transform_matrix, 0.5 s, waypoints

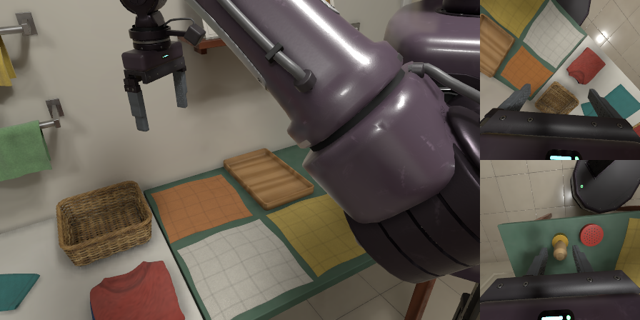R -11 -465 71, 0 0 -100, 59 81 0, 47. L 512 -17 406, 0 0 -100, 0 100 0, 110. Base. Camera 102 451 648, 40 -76 -51, -89 -45 -4
right matrix: -0.811 0.585 0.000 -0.011 0.585 0.811 0.002 -0.465 0.001 0.001 -1.000 0.071; gripper: 0.047
left matrix: -1.000 0.001 0.000 0.512 0.001 1.000 0.002 -0.017 0.000 0.002 -1.000 0.406; gripper: 0.110
base: 0.000 0.000 0.000

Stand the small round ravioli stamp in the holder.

right matrix: -0.811 0.586 -0.002 -0.012 0.586 0.811 0.000 -0.463 0.002 -0.001 -1.000 0.049
left matrix: -1.000 0.001 0.000 0.512 0.001 1.000 0.001 -0.018 0.000 0.001 -1.000 0.405
base: 0.000 0.001 -0.001
